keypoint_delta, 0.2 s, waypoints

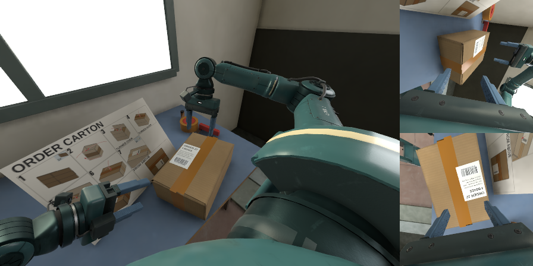R -1 324 428, -10 98 -19, -89 0 46, 80. L -153 356 188, 61 48 63, 33 -88 35, 70. Base. Head -44 39. Camera 525, 0 62 78, 100 0 0

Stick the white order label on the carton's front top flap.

R531498536501500501501501501 L497479488500499499500499499 E500500
